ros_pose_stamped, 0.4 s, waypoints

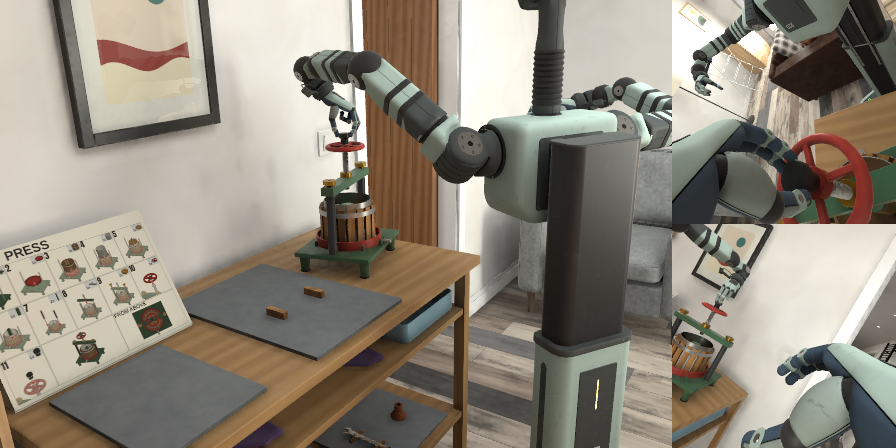R 429 -297 352, 6 66 -74, 59 58 56, 60, tips 13 3 105, 20 76 105, 5 76 105, -8 34 55. L 505 312 377, 0 1 -100, 37 93 1, 24, tips 10 -20 104, 19 -58 105, 5 -57 105, -9 -36 47. Base. Camera -1069 941 643, 89 -34 -30, -37 -93 -5
right_pose: {position: {x: 0.4285, y: -0.2971, z: 0.3519}, orientation: {x: -0.302, y: -0.884, z: -0.347, w: 0.084}}
right_gripper: {position: 0.0603}
right_thumb: {thumb_x: 0.0129, thumb_y: 0.0029, thumb_z: 0.1047}
right_index: {index_x: 0.0197, index_y: 0.0757, index_z: 0.1053}
right_middle: {middle_x: 0.0050, middle_y: 0.0759, middle_z: 0.1052}
right_ring: {ring_x: -0.0084, ring_y: 0.0338, ring_z: 0.0555}
left_pose: {position: {x: 0.5054, y: 0.3123, z: 0.3775}, orientation: {x: -0.191, y: -0.982, z: -0.004, w: 0.001}}
left_gripper: {position: 0.0243}
left_thumb: {thumb_x: 0.0102, thumb_y: -0.0204, thumb_z: 0.1042}
left_index: {index_x: 0.0194, index_y: -0.0575, index_z: 0.1047}
left_middle: {middle_x: 0.0049, middle_y: -0.0570, middle_z: 0.1045}
left_ring: {ring_x: -0.0087, ring_y: -0.0360, ring_z: 0.0465}
base: {forward: 0.0000, left: 0.0000, turn_left: 0.000}

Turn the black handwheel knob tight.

right_pose: {position: {x: 0.4274, y: -0.2960, z: 0.3526}, orientation: {x: -0.302, y: -0.884, z: -0.347, w: 0.084}}
right_gripper: {position: 0.0606}
right_thumb: {thumb_x: 0.0130, thumb_y: 0.0028, thumb_z: 0.1047}
right_index: {index_x: 0.0197, index_y: 0.0759, index_z: 0.1052}
right_middle: {middle_x: 0.0049, middle_y: 0.0761, middle_z: 0.1052}
right_ring: {ring_x: -0.0084, ring_y: 0.0339, ring_z: 0.0548}
left_pose: {position: {x: 0.5038, y: 0.3132, z: 0.3759}, orientation: {x: -0.108, y: -0.994, z: -0.007, w: 0.001}}
left_gripper: {position: 0.0279}
left_thumb: {thumb_x: 0.0106, thumb_y: -0.0185, thumb_z: 0.1042}
left_index: {index_x: 0.0196, index_y: -0.0593, index_z: 0.1047}
left_middle: {middle_x: 0.0048, middle_y: -0.0594, middle_z: 0.1046}
left_ring: {ring_x: -0.0087, ring_y: -0.0357, ring_z: 0.0472}
base: {forward: -0.0001, left: 0.0000, turn_left: 0.001}
